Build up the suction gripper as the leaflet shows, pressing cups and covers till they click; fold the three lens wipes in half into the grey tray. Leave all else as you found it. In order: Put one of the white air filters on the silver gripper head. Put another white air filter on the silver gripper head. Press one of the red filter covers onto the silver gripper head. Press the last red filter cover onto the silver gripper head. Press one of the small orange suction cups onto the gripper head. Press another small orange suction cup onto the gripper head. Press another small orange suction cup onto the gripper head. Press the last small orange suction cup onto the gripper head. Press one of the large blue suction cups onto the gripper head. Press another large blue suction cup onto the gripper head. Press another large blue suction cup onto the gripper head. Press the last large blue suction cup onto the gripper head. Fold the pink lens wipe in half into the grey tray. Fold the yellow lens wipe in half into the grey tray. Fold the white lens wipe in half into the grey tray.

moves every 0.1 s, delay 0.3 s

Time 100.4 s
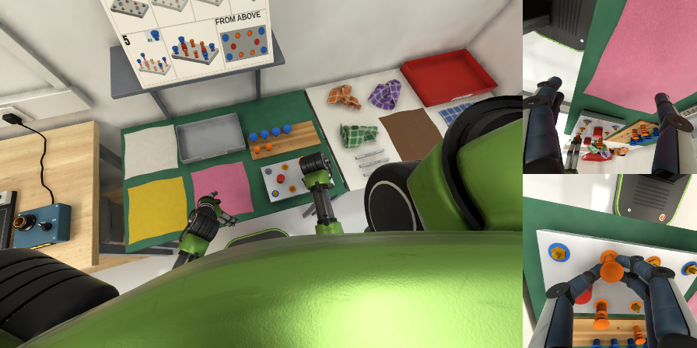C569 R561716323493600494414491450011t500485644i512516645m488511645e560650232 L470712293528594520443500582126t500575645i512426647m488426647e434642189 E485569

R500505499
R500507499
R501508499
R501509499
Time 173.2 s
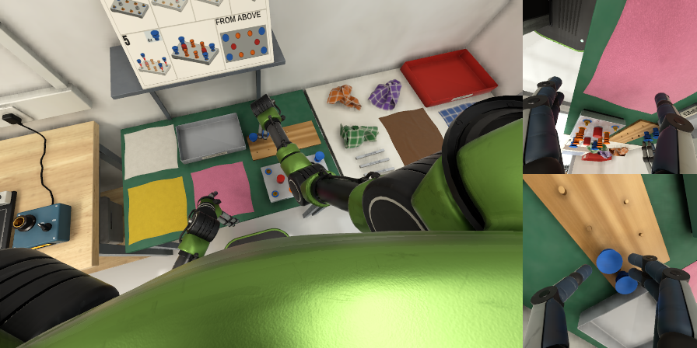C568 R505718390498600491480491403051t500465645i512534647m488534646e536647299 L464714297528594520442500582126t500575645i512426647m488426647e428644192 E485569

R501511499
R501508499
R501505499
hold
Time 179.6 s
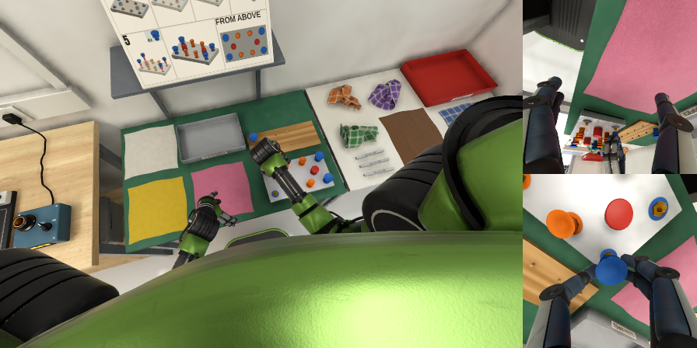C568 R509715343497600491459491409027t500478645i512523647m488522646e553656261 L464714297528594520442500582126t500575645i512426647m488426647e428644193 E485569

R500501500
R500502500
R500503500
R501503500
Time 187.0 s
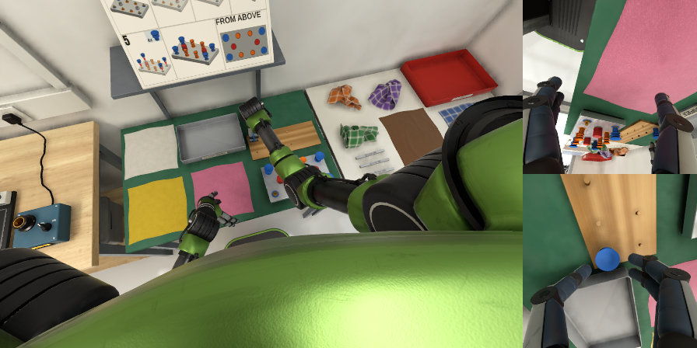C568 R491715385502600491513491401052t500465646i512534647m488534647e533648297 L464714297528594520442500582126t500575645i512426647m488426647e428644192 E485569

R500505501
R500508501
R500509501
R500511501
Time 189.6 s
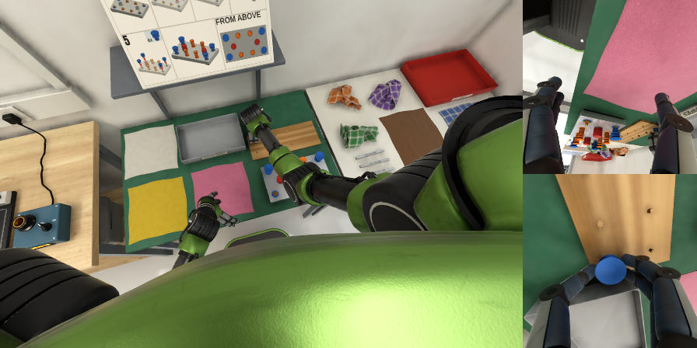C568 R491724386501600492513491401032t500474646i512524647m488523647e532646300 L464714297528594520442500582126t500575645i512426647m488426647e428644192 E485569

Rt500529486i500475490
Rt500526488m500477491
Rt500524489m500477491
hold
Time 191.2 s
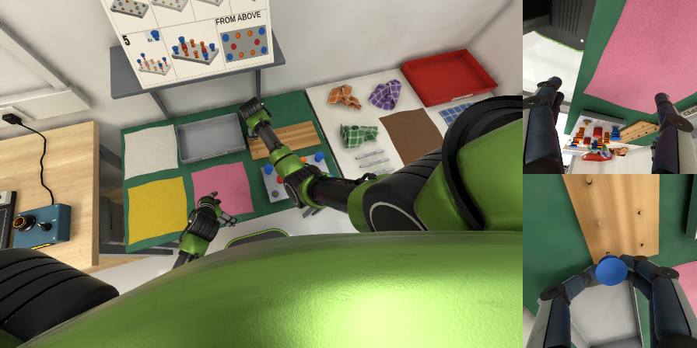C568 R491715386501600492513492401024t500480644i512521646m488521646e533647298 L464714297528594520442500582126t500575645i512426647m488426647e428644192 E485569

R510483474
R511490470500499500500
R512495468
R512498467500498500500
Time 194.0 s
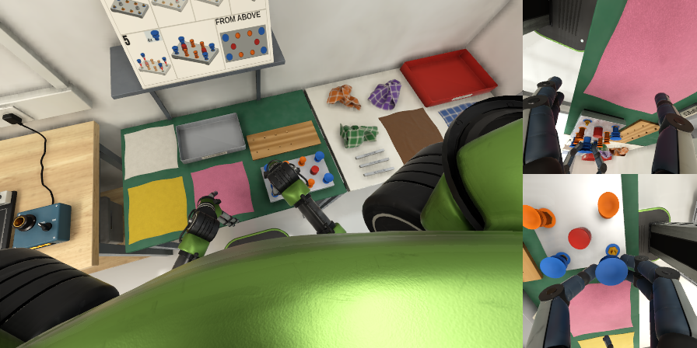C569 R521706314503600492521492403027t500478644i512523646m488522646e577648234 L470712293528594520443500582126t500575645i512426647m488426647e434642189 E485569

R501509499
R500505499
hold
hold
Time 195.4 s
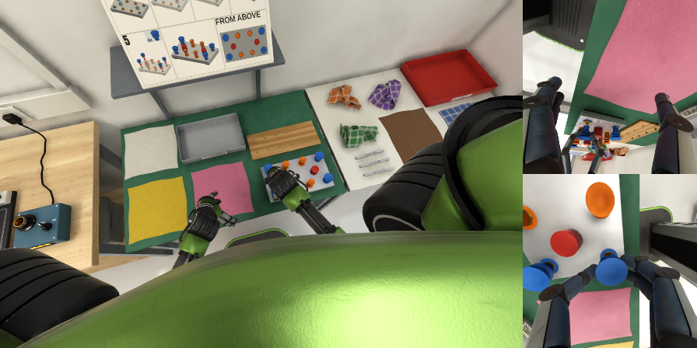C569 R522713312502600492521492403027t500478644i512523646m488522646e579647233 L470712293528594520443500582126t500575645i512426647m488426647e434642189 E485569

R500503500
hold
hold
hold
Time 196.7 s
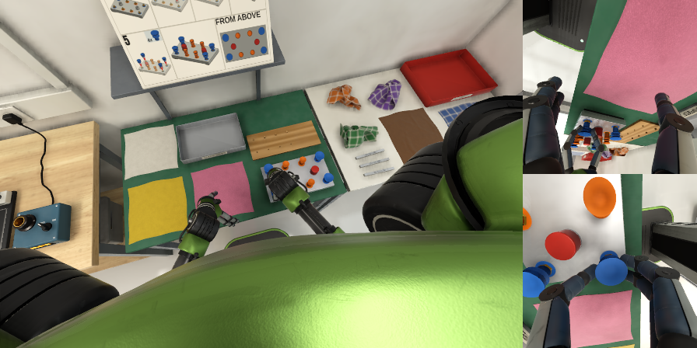C569 R522716312502600492521492403027t500477644i512522646m488522646e579647233 L470712293528594520443500582126t500575645i512426647m488426647e434642189 E485569

R500507500
R500509500
R500510500
R501510499t500529486i500476491m500477491
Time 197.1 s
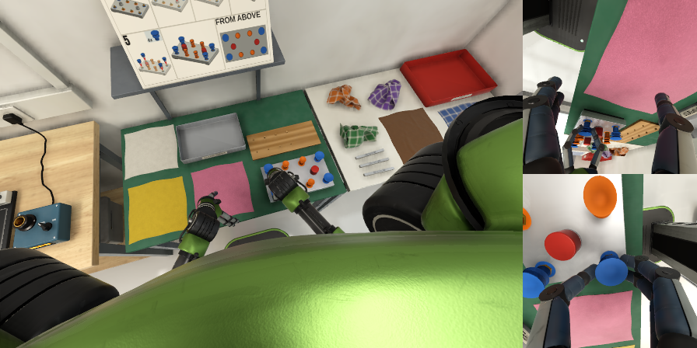C569 R522716312502600493521493403027t500478644i512522646m488522646e578647233 L470712294528594520443500582126t500575645i512426647m488426647e434642190 E485569

R501510499
hold
R501509499499500500500
hold
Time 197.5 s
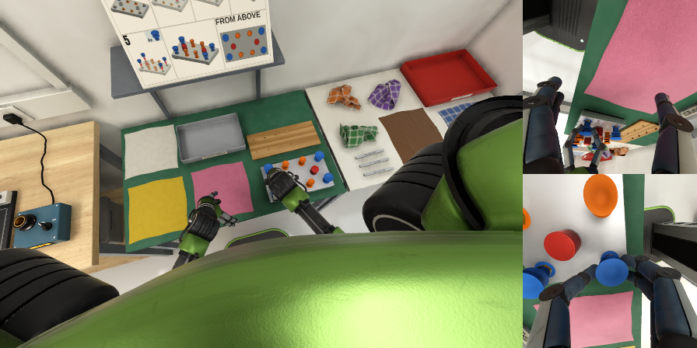C569 R521717313502600493521493403027t500478644i512523646m488522646e578647234 L470712294528594520443500582126t500575645i512426647m488426647e434642190 E485569

hold
hold
R501507498
R501506498
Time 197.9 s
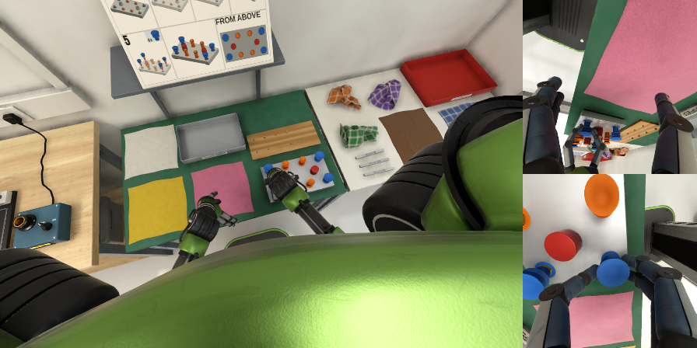C569 R521717313501600493521493403027t500480643i512524646m488523646e578647233 L470712294528594520443500582126t500575645i512426647m488426647e434642190 E485569

R501504498
R501503498
R501501498
R501499498
R501498498
R500497498
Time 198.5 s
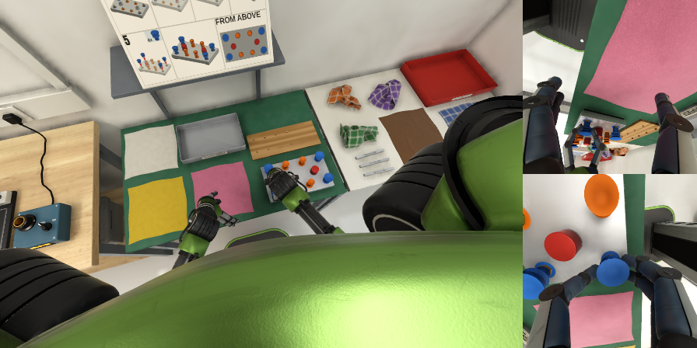C569 R522717312501600493521493403027t500479643i512524646m488523646e578647233 L470712294528594520443500582126t500575645i512426647m488426647e434642189 E485569

hold
hold
hold
Rt500515495i500487496m500487496
Rt500501500i500500501m500499500
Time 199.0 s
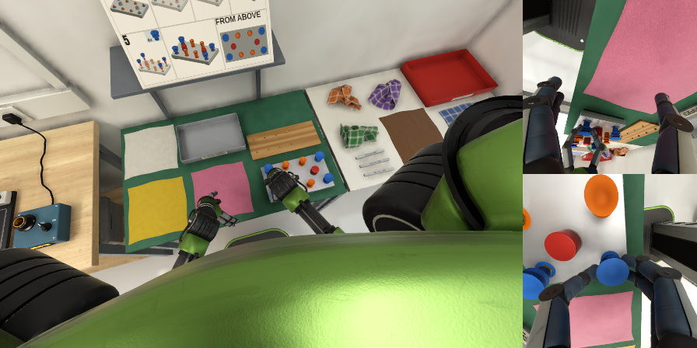C568 R516719316502600492522492403027t500479643i512524646m488523646e573649237 L464714297528594520442500582126t500575645i512426647m488426647e428644192 E485569

Rt500499500i500501500m500501500
Rt500498500i500503500m500503500
Rt500498499i500504499m500504499
Rt500493500i500508500m500509500
Rt500490501i500507500
hold
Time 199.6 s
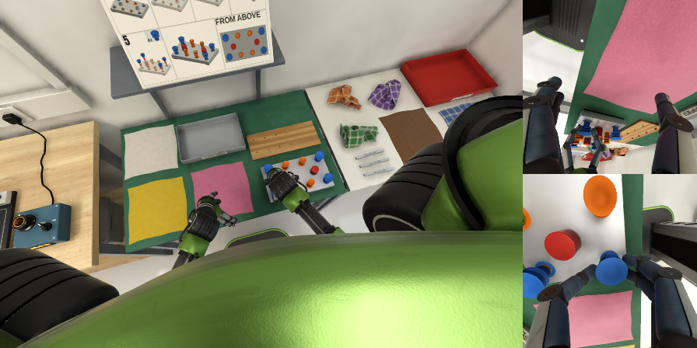C569 R522716312502600492521492403033t500475644i512526647m488525646e578647233 L470712293528594520443500582126t500575645i512426647m488426647e434642189 E485569

hold
hold
hold
hold
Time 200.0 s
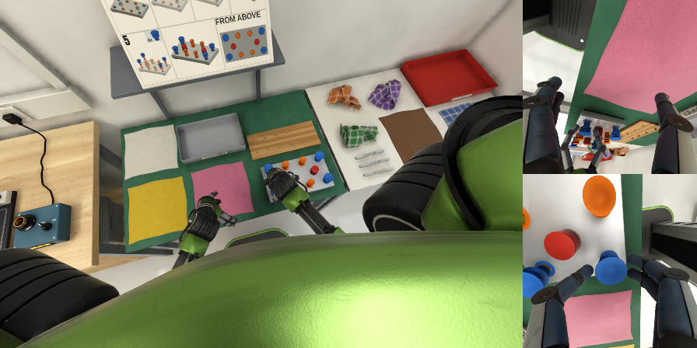C569 R522716312502600492521492403049t500466645i512533647m488533646e578647233 L470712293528594520443500582126t500575645i512426647m488426647e434642189 E485569

R501496500
R501492500
R500487500
R500483500
R499481500
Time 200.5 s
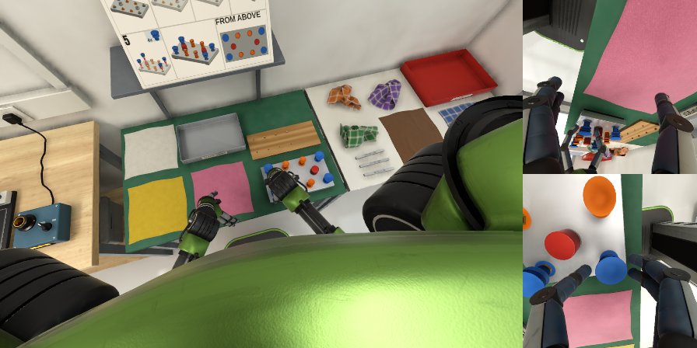C569 R522715312502600492521492403051t500465645i512534647m488533646e578647233 L470712293528594520443500582126t500575645i512426647m488426647e434642189 E485569

R499481502
R495484506502500500500
R492488511504499501500
R489491513505499501500
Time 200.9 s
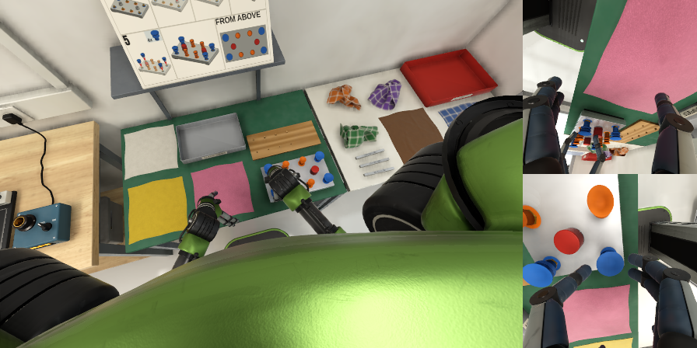C569 R522710312501600492521492403051t500465645i512534647m488534646e579647232 L470712293528594520443500582126t500575645i512426647m488426647e434642189 E485569

R489492514505499501500
R490494513504499501500
R492495510503499501500
R495497506
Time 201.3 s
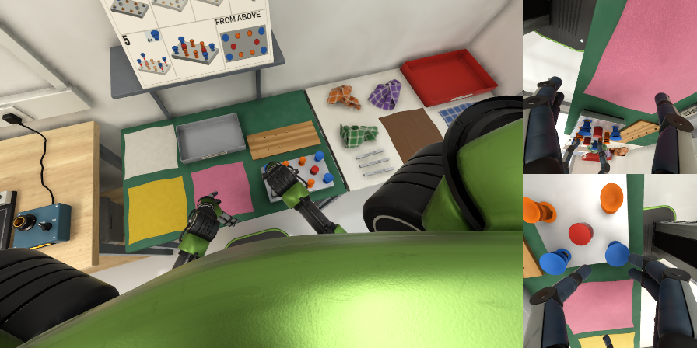C569 R519706315501600496522496403051t500465645i512534647m488534646e578648234 L470712293528594520443500582126t500575645i512426647m488426647e434642189 E485569

hold
R499499501501500500500
hold
hold
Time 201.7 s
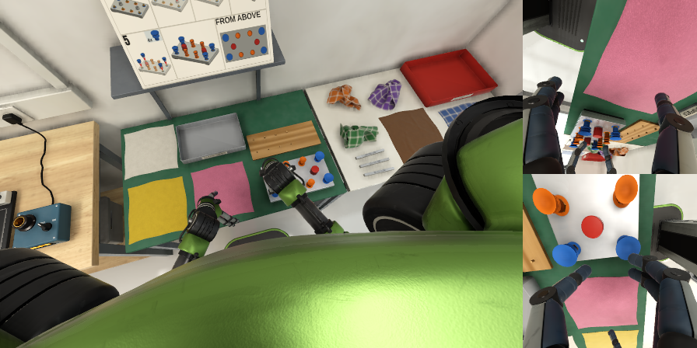C569 R516704319500600499523499403051t500465645i512534647m488534646e577648236 L470712293528594520443500582126t500575645i512426647m488426647e434642189 E485569

hold
B499504500
B495516500
B491531501
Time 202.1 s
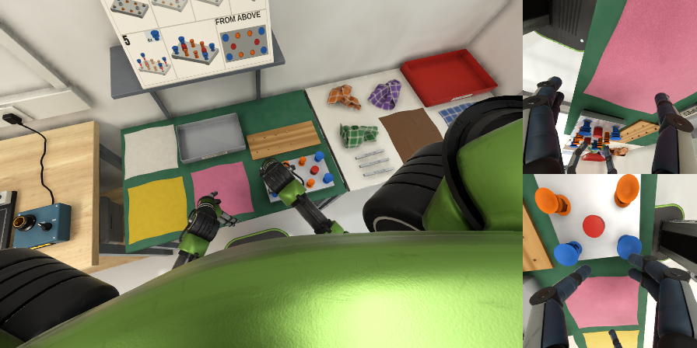C569 R516704319500600500523500403051t500465645i512534647m488534646e577649236 L470712293528594520443500582126t500575645i512426647m488426647e434642189 E485569

B487542502
B487543502
B489536501
B493522500
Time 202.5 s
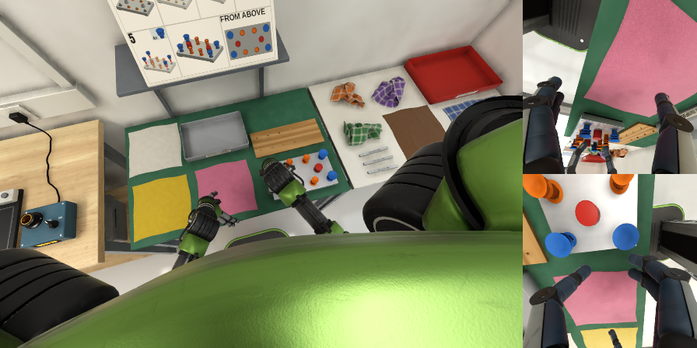C569 R500705319499600500524500403051t500465645i512534647m488534646e562649238 L454712293527594520442500581126t500575645i512426647m488426647e420642189 E485569

hold
hold
L506500504499500501500
hold
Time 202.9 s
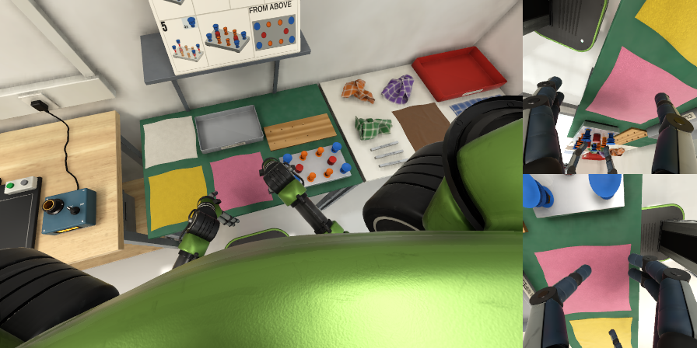C569 R513703320501600501521501402051t500465645i512534647m488534646e574648238 L466712295529593520444500583126t500575645i512426647m488426647e431642193 E485569

hold
hold
hold
hold
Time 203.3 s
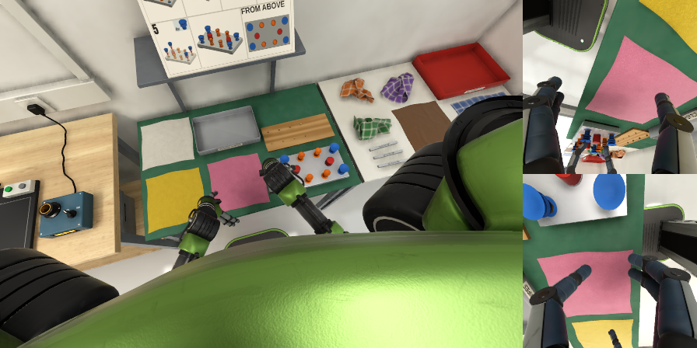C569 R506701321500600500524500403051t500465645i512534647m488534646e566645239 L459709295527594520441500581126t500575645i512426647m488426647e424639190 E485569

hold
hold
R501500500
hold
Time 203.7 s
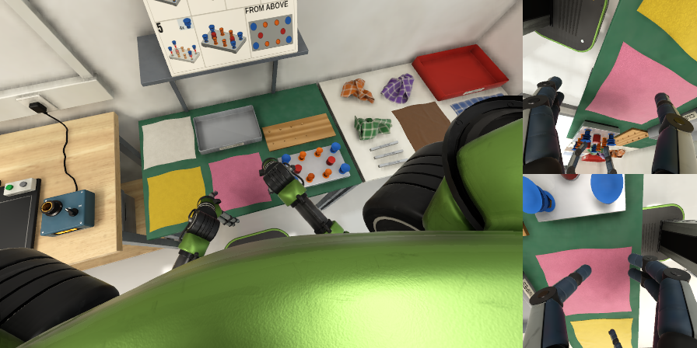C569 R510703322500600500523500403051t500465645i512534647m488534646e571647240 L464711297528594520443500582126t500575645i512426647m488426647e428641193 E485569

hold
hold
R500499500e500503500 L500499500e500503499
Re500507500 Le500506499
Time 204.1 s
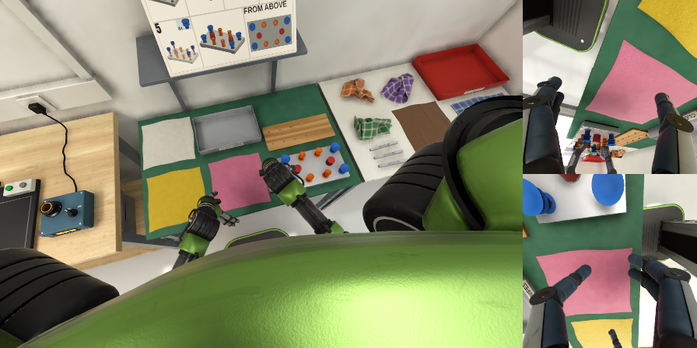C569 R510703322500600500523500403051t500465645i512534647m488534646e570647239 L463711296528594520443500582126t500575645i512426647m488426647e427641192 E485569

Re500512500 Le499511498
Re500516501 Le499515498
Re499520501 L500499499e499518497
Re499523501 Le499521497
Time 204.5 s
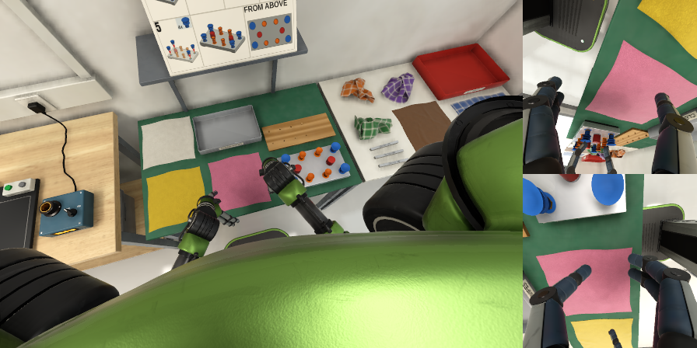C569 R510702322500600500523500403051t500465645i512534647m488534646e570647240 L463710297528594520443500582126t500575645i512426647m488426647e427641192 E485569

Re498526502 Le499523498
Re498527503 Le499525498
Re497528504 Le499526499
Re496528504 Le500526499
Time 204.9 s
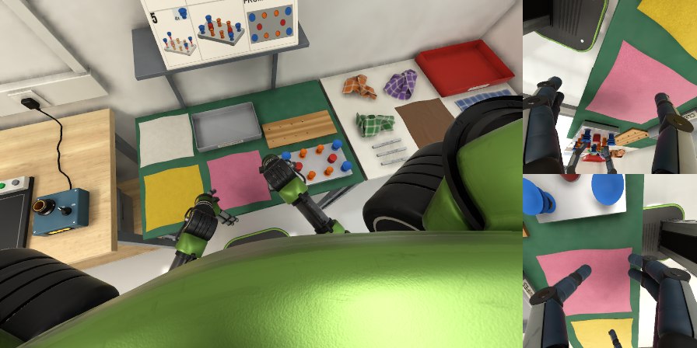C569 R509697321500600500524500403051t500465645i512534647m488534646e570648240 L463704295528594520442500581126t500575645i512426647m488426647e428640190 E485569

Re496527505 L500500500e500526500
Re496525505 Le500524500
Re496523504 Le500521501
Re496519504 Le500518501
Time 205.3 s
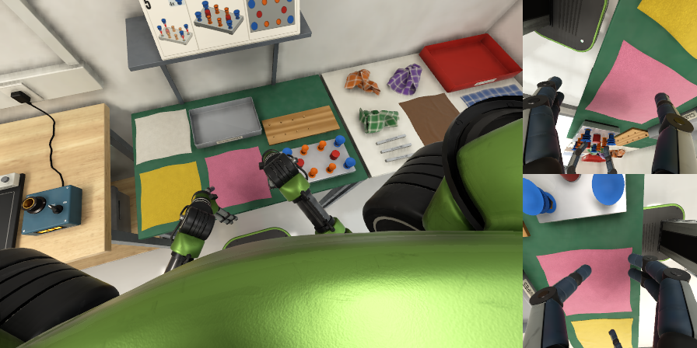C569 R510688324500600500522500402051t500465645i512534647m488534646e569648242 L463696299528594520443500582126t500575645i512426647m488426647e426640194 E485569

L501501500
R500501500e498510502 Le500509501
hold
L500500500
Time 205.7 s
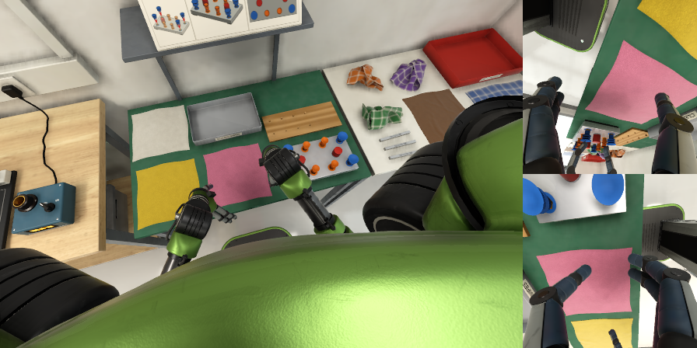C569 R507681324500600500524500403051t500465645i512534647m488534646e566649245 L460689298528594520442500581126t500575645i512426647m488426647e425641192 E485569

hold
hold
Rt500501500i500498500m500499500 Lt500498500i500502500m500502500
R500501500t500504500i500495500m500495500 L499501501500501501500t500490500i500510500m500510500
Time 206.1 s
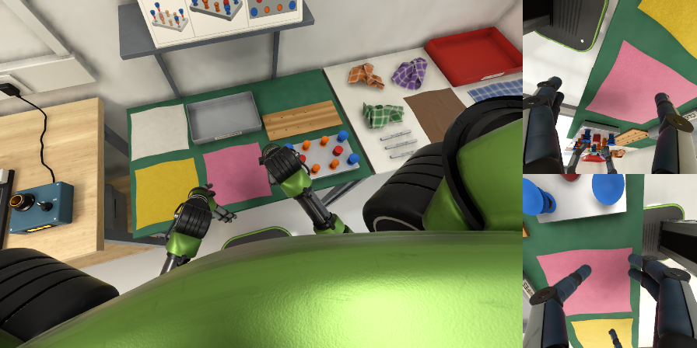C569 R510680319500600500524500403051t500465645i512534647m488534646e568651240 L463688293528594520442500581126t500575645i512426647m488426647e428642188 E485569

R499502502 L499501504499502502500t500488500i500512500m500512500
R497503503t500504500i500496500 L498501506499503502500t500489500i500511500m500511500
R496505505 L497501509498504503500t500489500i500511500m500511500
R495506506t500510498i500492498m500493498 L495501511498504504500t500489500i500511500m500511500
R495507508500499500500t500502500i500498500m500498500 L494501513498505505500t500489500i500511500m500511500
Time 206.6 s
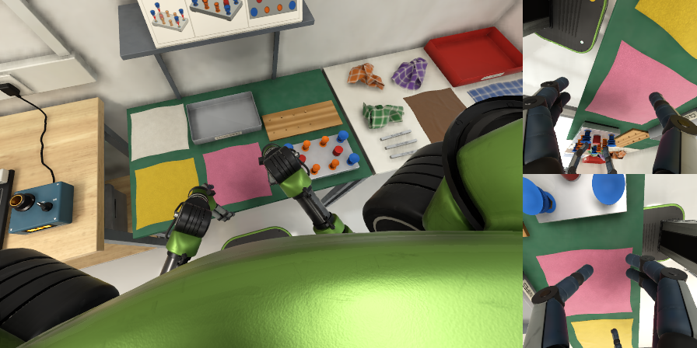C569 R509681320500600500524500403044t500468645i512530647m488530646e568651241 L463688294527594519443500582111t500565646i512437647m488437647e428643188 E485569

R495507508t500508499i500493499m500493499 L495501514498505505500t500489500i500511500m500511500
R494507508t500497501i500503501m500503501 L494502514498506506500t500489500i500511500m500511500
R494507508t500497501m500503501 L494502514497506506500t500489500i500511500m500511500
R494507508 L494501514497506506500t500489500i500511500m500511500
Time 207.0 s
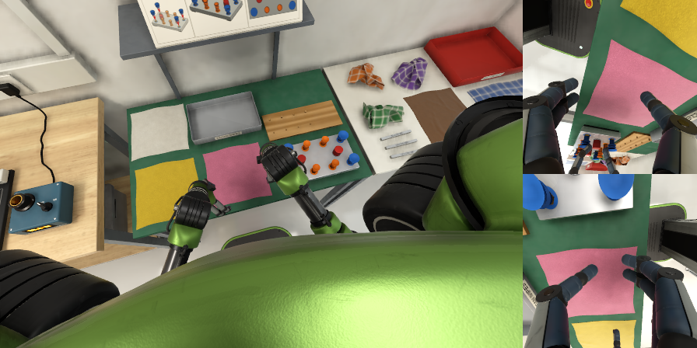C569 R508683322500600500524500403034t500474644i512525646m488526646e566652242 L461689298524596516447499585085t500552646i512449647m488449647e432645192 E485569

R494507508 L494501514497506505500t500489500i500512500m500512500
R494507508500499500500 L494501515498506505500i500507500m500507500
R494507508 L495501514498506505500t500491498i500507499m500507499
R495507508 L495501514498505506500t500497500i500503500m500503500
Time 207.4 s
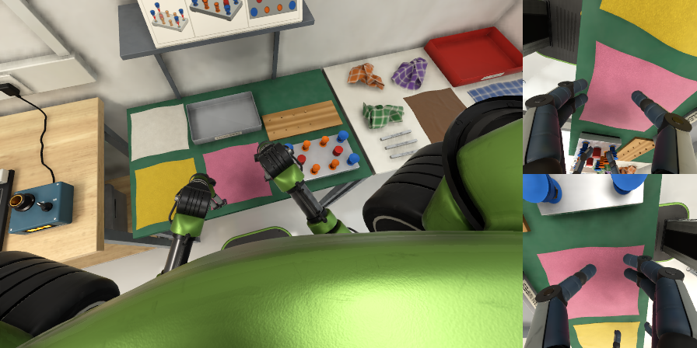C569 R506685324500600500525500403038t500472645i512527647m488527647e564652244 L459689302519598511453499588062t500540646i512461647m488461647e435648198 E485569

R494507508 L495501514498505506500t500491498i500507499m500507499
R494508507 L494502514498506506500t500481495i500515497m500515497
R494508507 L494502514498506505500t500496499i500504499m500504499
R494507507 L494502514497506505500t500506502i500497501m500497501
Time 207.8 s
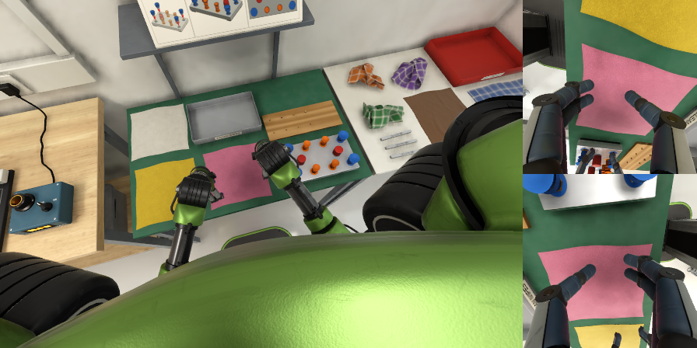C569 R504688327500600500525500403039t500471645i512527647m488528647e562653246 L457690307513599507460499591043t500530645i512470647m488470647e438650204 E485569

R494507508500499500500 L494501514497506505500
R495507508 L495501514497506506500
R495508507 L495501513498506506500
R496509505 L495504512499505505500
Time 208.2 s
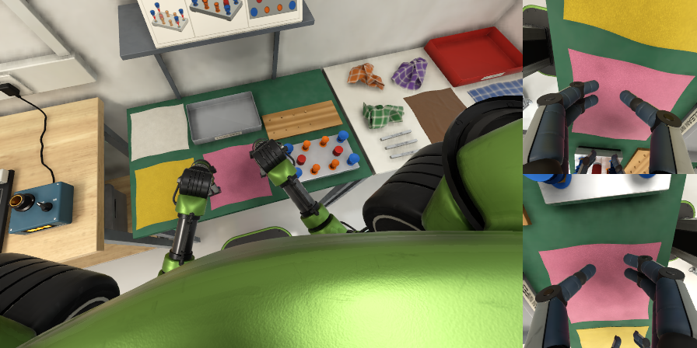C569 R501690330500600500526500403039t500471645i512527647m488528647e560653248 L455691312507600503466499594033t500525645i512475646m488475646e440652210 E485569

R498510503 L496506511499504503500
R499511502 L497510509499502502500
R500512502 L497512508
R499512502 L498515506
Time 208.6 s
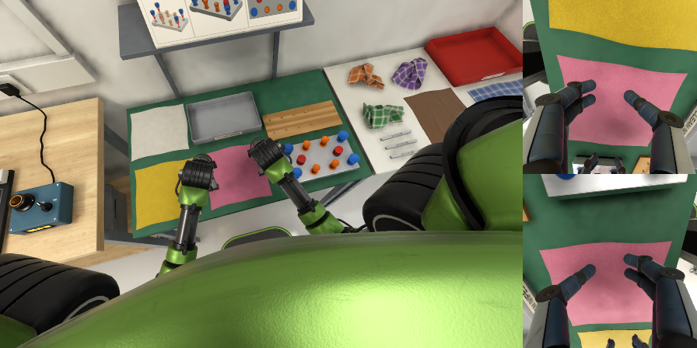C569 R500694332501600499526499404039t500471645i512527647m488528647e559654250 L453692316501600501472500596039t500529646i512472647m488472647e441653216 E485569

R500512502 L498516506
R499511502 L499515506
R500511502 L498515505
R500509502 L499512505
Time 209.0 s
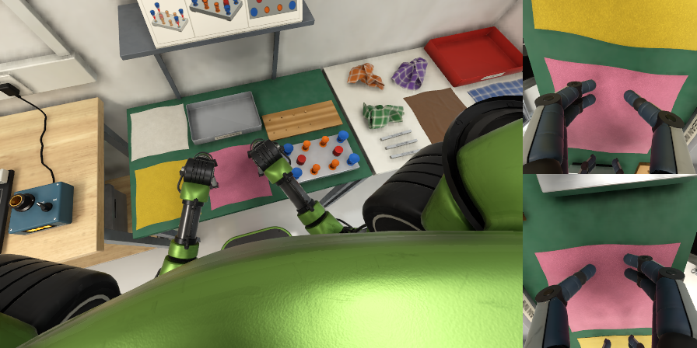C569 R500698333500600499526499404039t500471645i512527647m488528647e558654251 L452696319500600499473501596039t500529646i512472647m488472647e442654219 E485569

R500508501 L499510503
R500505500 L499507503
R500503500
L500502500
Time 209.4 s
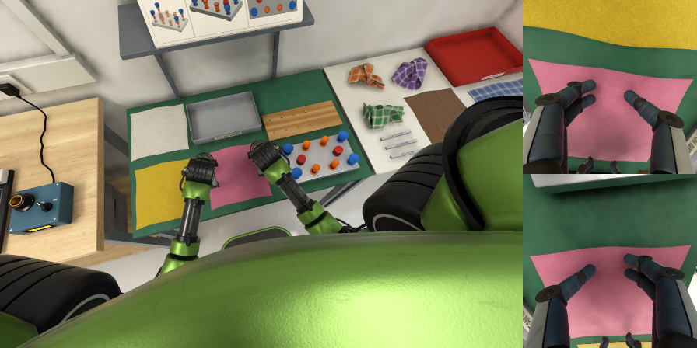C569 R499701334500600499526499404039t500471645i512527647m488528647e558654251 L451700321500600499473501596039t500529646i512472647m488472647e442654220 E485569

R500500499
R500500499
hold
hold
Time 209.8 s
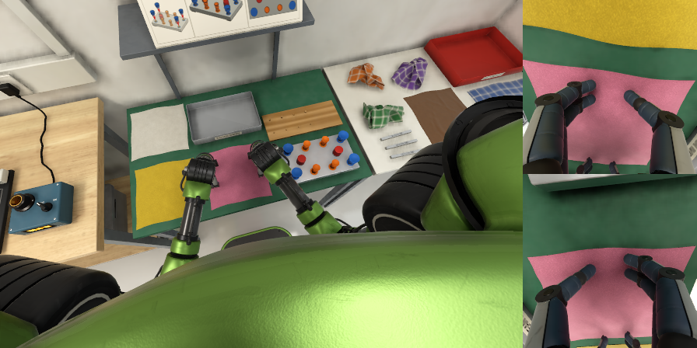C569 R499702335500600499526499404039t500471645i512527647m488528647e558654251 L451702322500600500473500596039t500529646i512472647m488472647e443654220 E485569

hold
hold
hold
L500499498
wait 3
R500501499 L501501499
R500502499 L501502499
R500504499 L500504499
R501505499 L500505499
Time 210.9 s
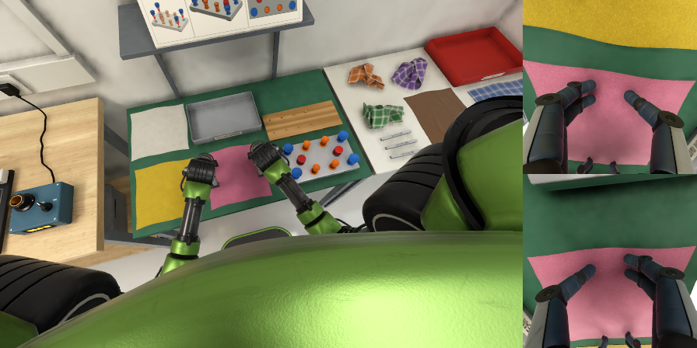C569 R499703335500600500526499404039t500471645i512527647m488528647e558654251 L451702322500600500473500596039t500529646i512472647m488472647e443654220 E485569

R501505499 L500505499
R501504499 L500504499
hold
Ri500501500
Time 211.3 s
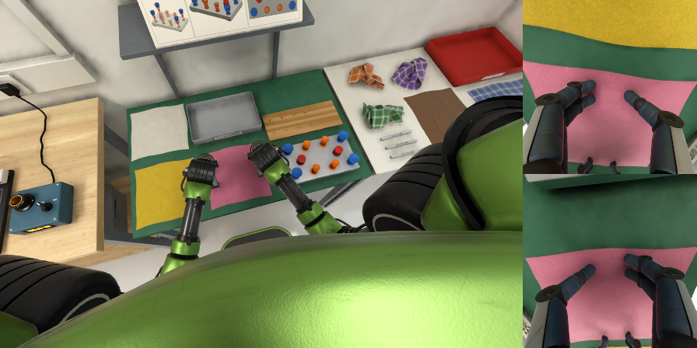C569 R499704335500600500526500404039t500471645i512527647m488528647e558654251 L451704322500600500473500596039t500529646i512472647m488472647e442654220 E485569

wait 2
Rt500503500i500498500m500497500 Lt500497499i500502499m500503499
Rt500511497i500492498m500491498 L500501499t500490497i500508498m500508498
Rt500520493i500484496m500484496 Lt500481494i500515496m500515496
Rt500525490i500480494m500478493 Lt500475490i500520494m500520494
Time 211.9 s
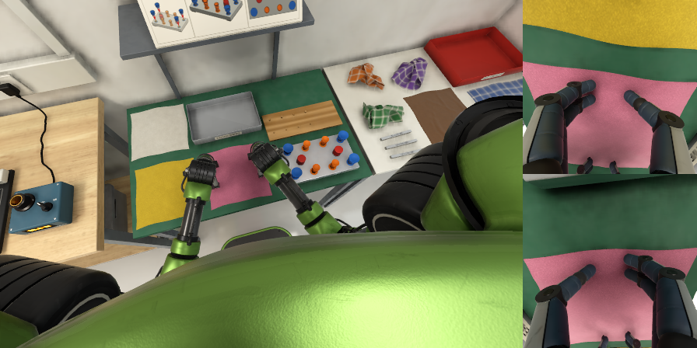C569 R499704335500600500526500404039t500471645i512527646m488528647e558654251 L451704322500600500473500596039t500529646i512472647m488472647e442654220 E485569

Rt500520492i500483495m500481494 Lt500479492i500518495m500517495
R500499499t500511497i500489497m500489497 Lt500488496m500512497
Rt500501502i500496501m500496501 Lt500517509i500489506m500488506
Rt500496504i500501502m500500502 Li500486506m500486506
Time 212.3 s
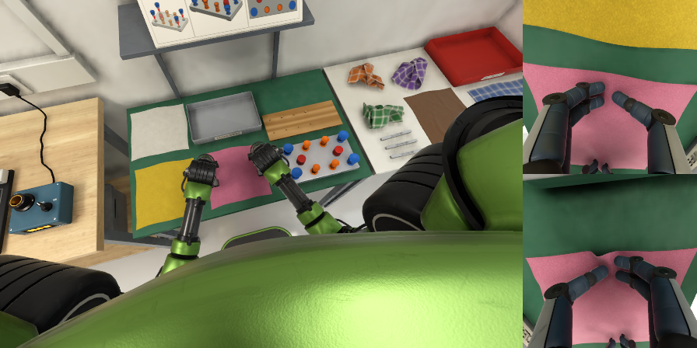C569 R499705335500600499526499404001t500493638i512511642m488511642e558654251 L451705322500600500473500596002t500507638i512488642m488489642e442654220 E485569

Rt500495504i500502502m500502502
Rt500494504i500503502m500503502 Lt500507502
Rt500495503i500504502m500503502 Lt500505501i500495501m500495501
Rt500496503i500503502m500503502 L500500499t500505501i500495501
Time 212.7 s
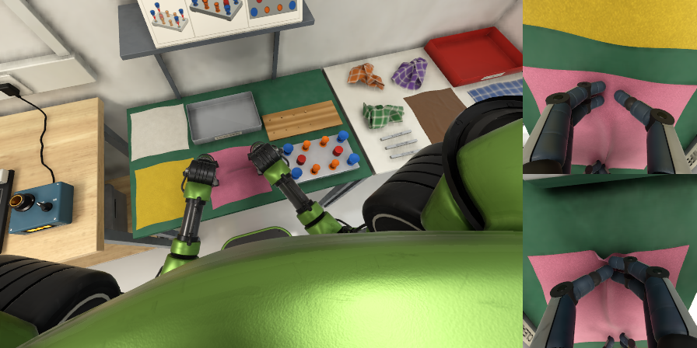C569 R499705335500600500526500404000t500495640i512507643m488507643e558654251 L451704322500600500473500596016t500517645i512484645m488484646e443654220 E485569

Rt500497502i500503502 Lt500506501i500495501m500496501
Li500496501m500496501
Rt500498501m500502501 L500500499t500501500
hold
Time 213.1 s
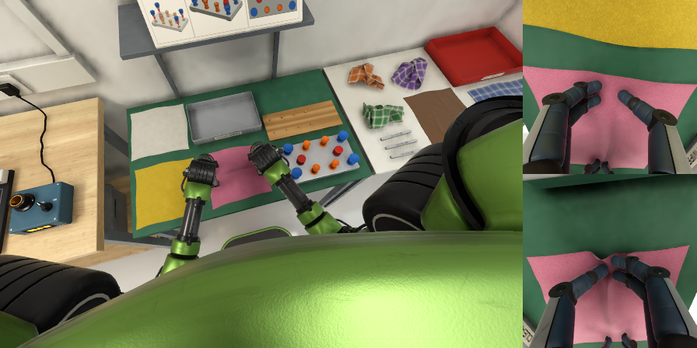C569 R499705335500600500526500404003t500489643i512510645m488510645e558654251 L451704322500600500473500596024t500521645i512480646m488480646e442654220 E485569

Rt500498501 L500499499t500498499i500501500m500501499
L501498499t500490497i500507498m500508498
R500499499 L501497500
R500498499t500498501m500502501 L501496500t500497499i500502499m500503499
Ri500502501 L500495500t500511502i500491501m500491501
R500497499 L500495499t500523503i500479502m500479502
